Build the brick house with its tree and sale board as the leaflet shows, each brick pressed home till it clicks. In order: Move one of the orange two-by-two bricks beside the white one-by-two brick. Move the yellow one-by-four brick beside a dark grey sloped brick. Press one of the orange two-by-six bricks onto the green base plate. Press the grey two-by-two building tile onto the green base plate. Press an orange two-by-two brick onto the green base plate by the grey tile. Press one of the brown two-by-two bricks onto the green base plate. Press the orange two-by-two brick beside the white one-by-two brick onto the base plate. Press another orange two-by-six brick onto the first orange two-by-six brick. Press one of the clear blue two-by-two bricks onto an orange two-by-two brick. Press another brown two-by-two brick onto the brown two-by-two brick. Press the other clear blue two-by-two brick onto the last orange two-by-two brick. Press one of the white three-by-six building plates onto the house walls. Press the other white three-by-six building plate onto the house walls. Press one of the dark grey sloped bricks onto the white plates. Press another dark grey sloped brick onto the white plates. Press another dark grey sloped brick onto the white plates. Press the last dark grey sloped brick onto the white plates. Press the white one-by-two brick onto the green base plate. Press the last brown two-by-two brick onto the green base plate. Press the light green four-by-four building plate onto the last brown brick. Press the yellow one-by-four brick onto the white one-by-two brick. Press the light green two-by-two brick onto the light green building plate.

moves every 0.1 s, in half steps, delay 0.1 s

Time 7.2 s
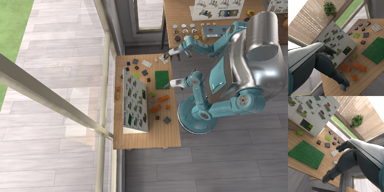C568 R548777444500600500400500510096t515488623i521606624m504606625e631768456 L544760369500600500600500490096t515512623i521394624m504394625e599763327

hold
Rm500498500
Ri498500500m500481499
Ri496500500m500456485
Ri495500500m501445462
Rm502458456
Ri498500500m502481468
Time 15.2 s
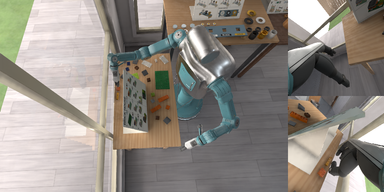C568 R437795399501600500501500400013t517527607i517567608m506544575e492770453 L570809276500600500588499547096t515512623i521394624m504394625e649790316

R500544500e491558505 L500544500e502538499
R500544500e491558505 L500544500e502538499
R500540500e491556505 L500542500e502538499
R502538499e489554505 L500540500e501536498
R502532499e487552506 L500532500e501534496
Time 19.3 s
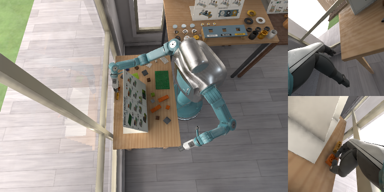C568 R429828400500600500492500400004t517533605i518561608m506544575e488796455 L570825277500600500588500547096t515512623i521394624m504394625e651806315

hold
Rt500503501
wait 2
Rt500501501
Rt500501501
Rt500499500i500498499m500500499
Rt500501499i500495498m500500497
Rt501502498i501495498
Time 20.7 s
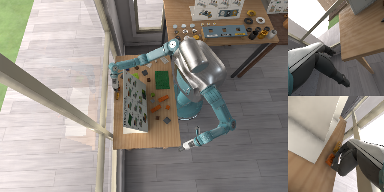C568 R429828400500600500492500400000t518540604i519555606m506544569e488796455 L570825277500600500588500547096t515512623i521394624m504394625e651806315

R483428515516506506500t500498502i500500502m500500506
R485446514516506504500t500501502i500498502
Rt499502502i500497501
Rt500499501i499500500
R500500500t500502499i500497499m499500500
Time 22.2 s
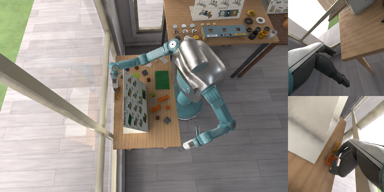C568 R429827400500600500491500400011t518529607i518566608m507543574e488796456 L570825277500600500588500547096t515512623i521394624m504394625e651806315

hold
hold
R500504500
R500508500
R500510500
R500510500t500500501
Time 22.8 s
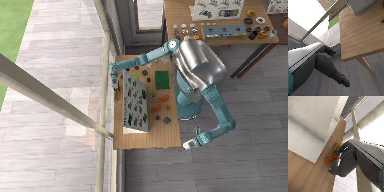C568 R429828400500600500491500400011t518528606i518566608m507543574e489796456 L570825277500600500588500547096t515512623i521394624m504394625e651806315

R500512500
hold
hold
Rt499499503
hold
Rt499498504
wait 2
R500506500t499496503i499502500
R500500500t499495503
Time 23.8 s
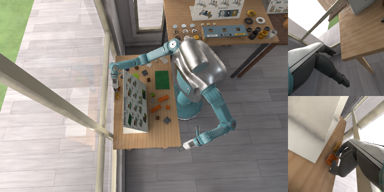C568 R429828400499600500491500400011t517529606i518566608m507543574e489796456 L570825277500600500588500547096t515512623i521394624m504394625e651806315

R499502502t499495503
R499506504
hold
R501510502t500497501
Rt500501500i500497500
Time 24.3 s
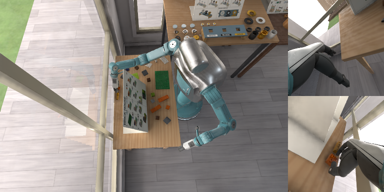C568 R429828400500600500491500400014t517527607i517568608m507543574e489796456 L570825277500600500588500547096t515512623i521394624m504394625e651806315

Rt501504500i501495500
Rt501504500i501495500
Ri501495500
Ri501495500
Rt501502501i499500500
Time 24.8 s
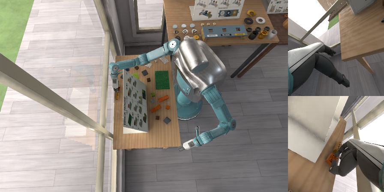C568 R429828401500600500491500400007t517531606i518562608m507543574e489796456 L570825277500600500588500547096t515512623i521394624m504394625e650806315

Rt500502501i499501500
Rt500503500
Rt500503500i500501500
Rt500503501
Rt500503501
hold
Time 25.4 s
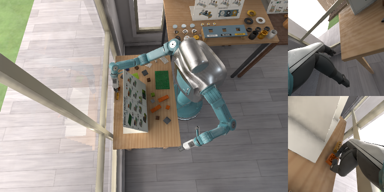C568 R429828401500600500491500400002t517536606i518563608m507543574e489797456 L570825277500600500588500547096t515512623i521394624m504394625e651806315

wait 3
Rt500497501
Rt500499500i500497499
Rt501500499i501496498m500500497
Rt501501499i501496498
Rm500500497
Rt500501500i500498500m500500497
Rt500502500i500498500m500500497
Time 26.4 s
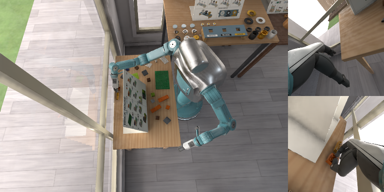C568 R429828401500600500491500400000t518537604i519559606m507543571e489797456 L570825277500600500588500547096t515512623i521394624m504394625e651806315

Rt500502500i500497500m500500497
Rt500503499i500497499m500500497
Rt500501500i500499500m500500499
R500500500t500495503i500504501m500500502
R500498500t499489503i498510502m499500505
R501498498t499488503i498511502
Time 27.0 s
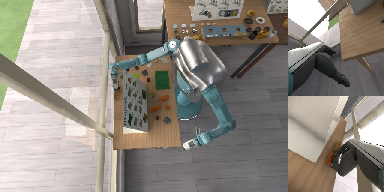C568 R429828401500600500491500400000t518539604i519557606m507543567e489797456 L570825277500600500588500547096t515512623i521394624m504394625e651806315

Rt500488503m500500505
R502504499t500490502m500500502
R500506500t500492501m500500502
R500510500
R500510500
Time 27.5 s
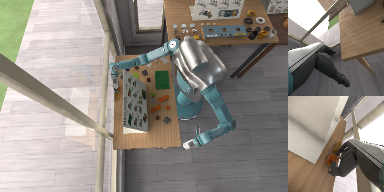C568 R429828400500600500491500400015t517525606i517568608m506543573e489797456 L570825277500600500588500547096t515512623i521394624m504394625e651806315

R501510502
Rt500498502
hold
Rt500499502
hold
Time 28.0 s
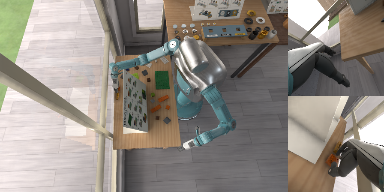C568 R429828400500600500491500400016t517525605i517568608m506543574e489797456 L570825277500600500588500547096t515512623i521394624m504394625e651806315

hold
hold
R501502502t501498503
R501496502
R499496504
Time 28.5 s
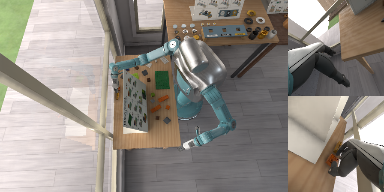C568 R429828400500600500491500400014t517526606i517568608m506543574e489797456 L570825277500600500588500547096t515512623i521394624m504394625e651806315

R500500506
R500504506
R499508502t500500501
Rt500500501
R500508500t500500501
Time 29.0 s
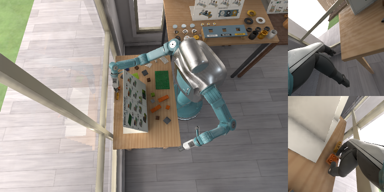C568 R429828401500600500491500400015t518525607i517568608m506543574e489797456 L570825277500600500588500547096t515512623i521394624m504394625e651806315

Rt500499501
Rt500504500i501495500
hold
Ri501495500
Rt500501501i500495500
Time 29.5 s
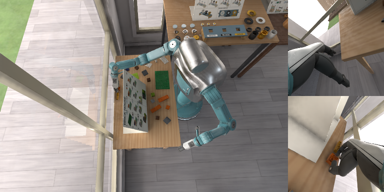C568 R429828401500600500491500400008t518530606i518565608m506543574e489797456 L570825277500600500588500547096t515512623i521394624m504394625e651806315

Ri500499500
Rt500502500
Rt500503500
Ri500500499
Rt500503501
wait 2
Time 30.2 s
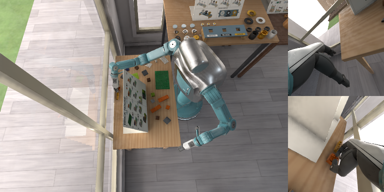C568 R429828401500600500491500400003t517535606i518564608m506543574e489797456 L570825277500600500588500547096t515512623i521394624m504394625e651806315

hold
Rt501501501
hold
Rt500498500i500498499
Rt500500499i500496498m500500498
Rm500500497
Rm500500497
Rt501502500i501497500m500500497
Ri501497499m500500497
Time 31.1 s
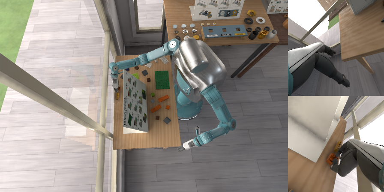C568 R429828401500600500491500400001t517536605i518561606m506543571e489797456 L570825277500600500588500547096t515512623i521394624m504394625e651806315

Rt501503499i501497499m500500497
Rt500503499i500496499m500500497
R500500500t500503499m500500497
R500494500t500500501i500500501m500500497
R500490500t500500501i500500501m500501498
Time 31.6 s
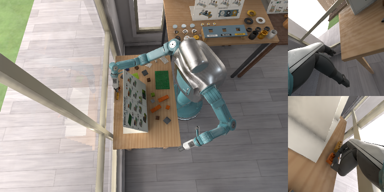C568 R429829401500600500491500400000t518540604i519556605m506543566e489797456 L570825277500600500588500547096t515512623i521394624m504394625e651806315

R498488501t500501501i500499501
R498492501t500500502i500499502m500500510
R500496500t499502502i500497502
Rt499503501i500496501m500500508
Rt499500500i500499499
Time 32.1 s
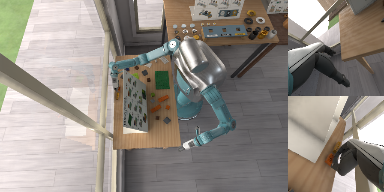C568 R429826401500600500491500400000t518540606i519555608m506543572e489796456 L570825277500600500588500547096t515512623i521394624m504394625e651806315

R500500500t501502499i501497498m500500499
Rt500499499i500500498m500500499
Rt500491501i499509500m500501500
Rt499482501i498517501m500500501
Rt499483501i498517501
Rt499488501
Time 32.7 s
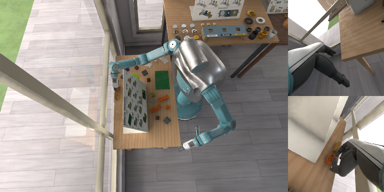C568 R429826401500600500491500400010t517530607i518565608m506544574e489796456 L570825277500600500588500547096t515512623i521394624m504394625e651806315

Rt500495499
hold
Rt500499499
R500504500500496500500
R501510498500492500500
R501516498
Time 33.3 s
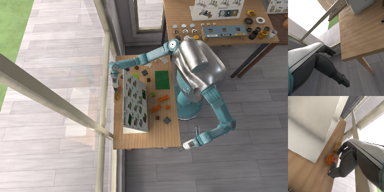C568 R429827401500600500492500400021t517522606i517572608m506543574e488796456 L570825277500600500588500547096t515512623i521394624m504394625e651806315

R501518498
R500518500
R500514500
hold
hold
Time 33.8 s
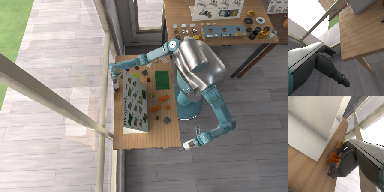C568 R429831401500600500495500400021t517521606i517572608m506543574e489797456 L570825277500600500588500547096t515512623i521394624m504394625e651806315

Rt500501500i500498499
Rt501505500i501495499
hold
Ri500495500
Rt500499500i499500500
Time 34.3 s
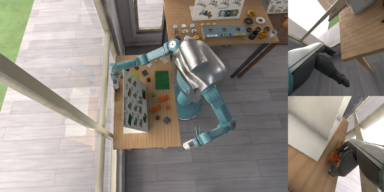C568 R429831401500600500495500400016t517525606i518569607m506543574e489797456 L570825277500600500588500547096t515512623i521394624m504394625e651806315

Rt500501499i500497499m500500498
R500502500t500504498i501495498m500500497
Rt500506498i501494498m500500497
Rt500507498i501493498m500500497
R500496500m500500497
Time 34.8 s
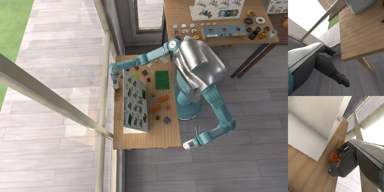C568 R429831401500600500495500400015t517525606i517568607m506543571e489797456 L570825277500600500588500547096t515512623i521394624m504394625e651806315

R500492500m500500497
R500486500m500500497
R500480500500498500500i501492497m500500497
R500482500
Rm500500497
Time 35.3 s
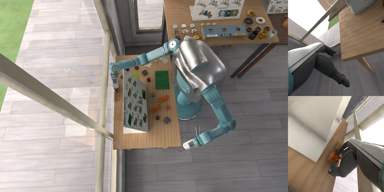C568 R429828401500600500496500400015t517525606i517568608m506544567e488796456 L570825277500600500588500547096t515512623i521394624m504394625e651806315

hold
hold
R500486500m500501498
R499468502502502499500
R493444506507504502500
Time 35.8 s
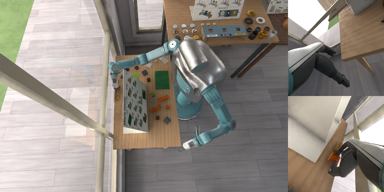C568 R429825401500600500496500400015t517525607i517567608m506544563e488795456 L570825277500600500588500547096t515512623i521394624m504394625e651806315

R487428514514506507500
R475422531530512513500
R466434553544520519500
R475462575548522531500
R491494596548518539500
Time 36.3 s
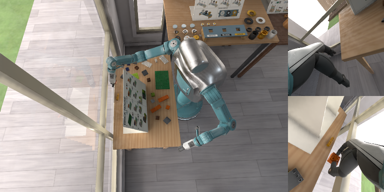C568 R423808410490596525483523404016t517525607i517567608m506545563e483786456 L570825277500600500588500547096t515512623i521394624m504394625e651806315

R512522605544508542500
R529534602539492543500
R551534582529470538500
R566528559519452532500
R573524540511442524500
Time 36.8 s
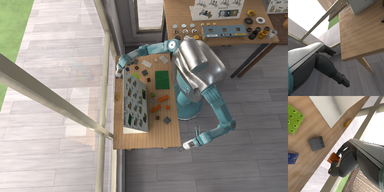C568 R429813436453573550476544414016t517525607i517567608m506545563e491795480 L570825277500600500588500547096t515512623i521394624m504394625e651806315

R574522530507438517500
R577518523501436512500
R579516522498436507500
R576510521496446499500
R569506519494456493500
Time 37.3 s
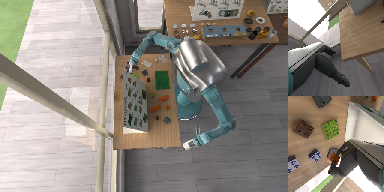C568 R448818442424563517519546414016t517525607i517567608m506545563e509789512 L570825277500600500588500547096t515512623i521394624m504394625e651806315

R566504515495460489500e551458551
R579502522497460480500e560504531
R598502532500460471500
R607500537504464462500
R610496539508472452500
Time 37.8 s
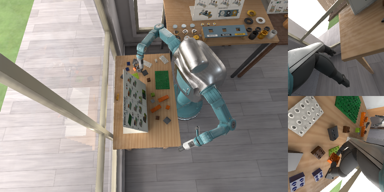C568 R471819447435575489556538427016t517525607i517567608m506545563e525781525 L570825277500600500588500547096t515512623i521394624m504394625e651806315

R609496537513478447500
R609498537516480446500
R609504537518482445500
R607510535520484445500
R591520529519488454500
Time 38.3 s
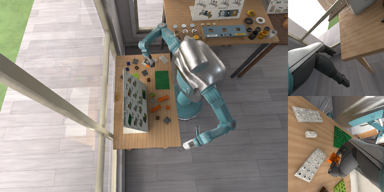C568 R502820457477597491582514444016t517525607i517567608m506545563e531782527 L570825277500600500588500547096t515512623i521394624m504394625e651806315

R568530523515490465500
R541532514511494478500
R518526505505498488500e497492503
R505516503e499492502
Re500498500
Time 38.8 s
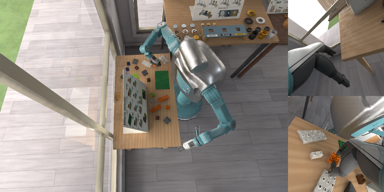C568 R515827462500600500587500450016t517525607i517567608m506545563e531780528 L570825277500600500588500547096t515512623i521394624m504394625e650806315

hold
hold
R498502499
R498504499
R499506498
R499506498
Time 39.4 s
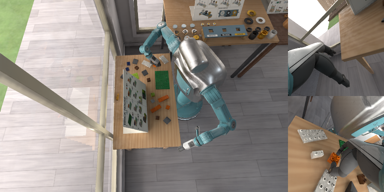C568 R515828462500600500587500450016t517525607i517567608m506545563e531779528 L570825277500600500588500547096t515512623i521394624m504394625e651806315

R500506500
Rt500505498i501494498
R500502500t500502499i500498499
Rt500499500i500501500
Rt500498500
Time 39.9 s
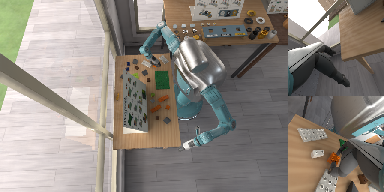C568 R515829461500600500587500450016t517525607i517568608m506545563e531779528 L570825277500600500588500547096t515512623i521394624m504394625e651806315

Rt500497500i500502500
Rt500497500i500503500
Rt499496500i499506500m500499505
Rm500499506
Rm500501507
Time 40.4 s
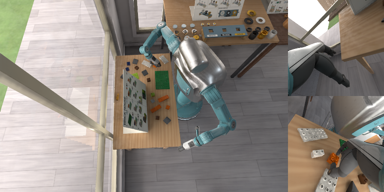C568 R515829461500600500587500450021t517521607i517571608m506544564e531779528 L570825277500600500588500547096t515512623i521394624m504394625e651806315

Rt500499500m500500506
Rm500500505
hold
Rm500500502
hold
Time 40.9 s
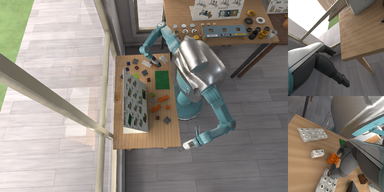C568 R515829461500600500587500450025t516519607i516575608m506544574e531779528 L570825277500600500588500547096t515512623i521394624m504394625e651806315

hold
R500490500
R501480502t500502500i500497500
R504482507t500501499i500498499
R509492510t500504499i501496499m500500498
R506498509t500501500i500499500m500500501
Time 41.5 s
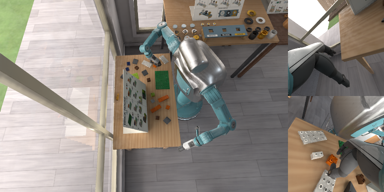C568 R516826462500600500587500450023t516520606i517572607m506544574e532780528 L570825277500600500588500547096t515512623i521394624m504394625e651806315

R503498503501500502500t500501500i500498500m500500499
R500500500t500499501i500500501m500500501
Rt500501500i500498500
Rt501504499i501496499m500500499
Rt501505500i501495500m500500501
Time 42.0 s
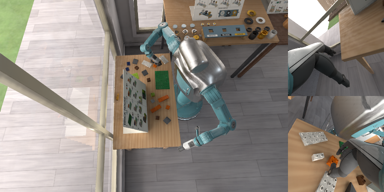C568 R516826463500600500587501450020t516522606i517570608m506544574e534781529 L570825277500600500588500547096t515512623i521394624m504394625e651806315

Rt501509500i500495500
Rt501509501i500496501m500500501
Ri500495500
Rt500499500
Rt500499500
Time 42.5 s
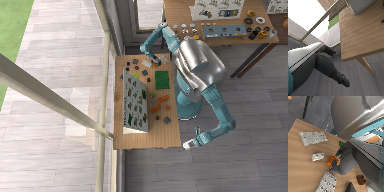C568 R516826463500600500587500450005t518533607i518563608m506544574e534781529 L570825277500600500588500547096t515512623i521394624m504394625e651806315

Rt500500499
Rt500499499i500499500
Rt500502498i501495498m500500498
Rt500501500i500499500m499500500
Rt500504499i500498499m500500499
R500506500t500501501i500502501m500500501
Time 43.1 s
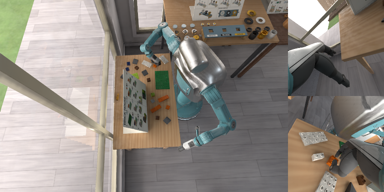C568 R516826463500600500587500450003t518533605i518559607m506544573e534781529 L570825277500600500588500547096t515512623i521394624m504394625e651806315

R500510500
R500512500
R500512500
hold
Ri499501501
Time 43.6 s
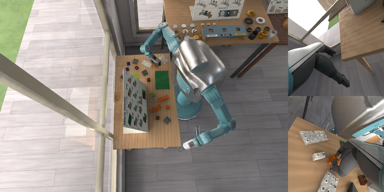C568 R516828463500600500587500450003t518534606i519560607m506544574e534781529 L570825277500600500588500547096t515512623i521394624m504394625e651806315

hold
Rt500499501i499501502
hold
R500502500
R498492501
R492480494498504499500t500492501i498508502
R480472487495510497500t499489501i498513500
R460472474490522494500t498485500i498516499
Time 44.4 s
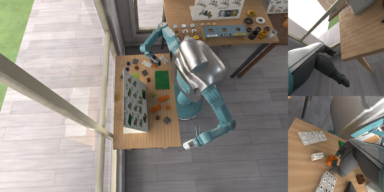C568 R515825462500600499586499448010t518529607i517564609m506544574e533781528 L570825277500600500588500547096t515512623i521394624m504394625e650806315

R437480457483534492500t497486506i498516506
R418486443479544493500t498485513i499516515e461486492
R409492438476550496500t500487515i500509514e464486491
R404494437475550500500
R400494438477548506500i500501502
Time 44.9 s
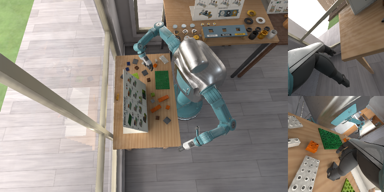C568 R496821448503598482562485423044t515507621i515588623m506544574e524778526 L570825277500600500588500547096t515512623i521394624m504394625e650806315

R399494440480544510500t500499501
R399492440483540513500
R407494446487530512500i500501500
R422494457494516508500t500499500e462546458
R434494462e463566446
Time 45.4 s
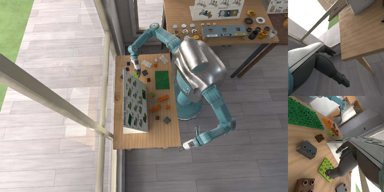C568 R471819433487595470535476410046t515505623i515589624m506544574e514776522 L570825277500600500588500547096t515512623i521394624m504394625e651806315

R434496462500500500500e455564433
R422494455505494497500e436566399
R411492445508488492500e419554367
R410490429512488492500e415518359
R417492417515496496500
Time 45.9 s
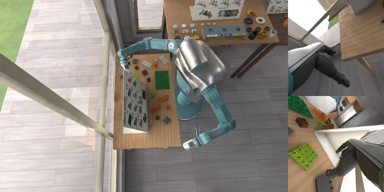C568 R450817421493596473539477411047t515504623i515589624m506544574e499793498 L570825277500600500588499547096t515512623i521394624m504394625e651806315

R429494405515512502500
R439498396515528508500
R448504390516540512500
R455506388516546514500
R466512404514542513500
